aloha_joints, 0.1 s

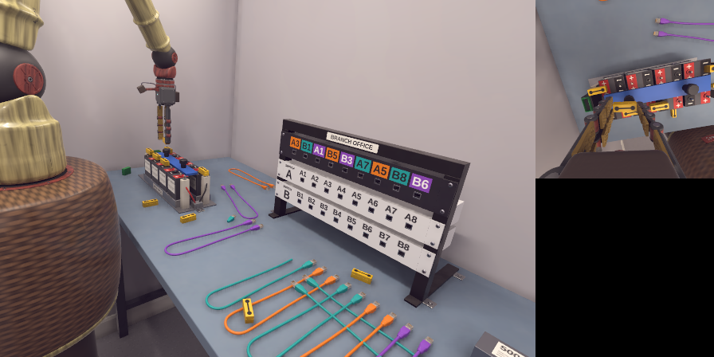R joints -28 13 32 92 1 43 45, 521 261 185, -1 1 -100, -32 -95 -1, 46. Torso joints 316. Base. Camera -89 -748 440, 73 60 -33, 65 -75 9
[-0.482, 0.230, 0.557, 1.606, 0.016, 0.747, 0.794, 0.35, 0.316, 0.000, 0.000, 0.000]

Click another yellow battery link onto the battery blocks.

[-0.445, 0.278, 0.554, 1.563, 0.006, 0.742, 0.642, 0.25, 0.316, 0.000, 0.000, 0.000]
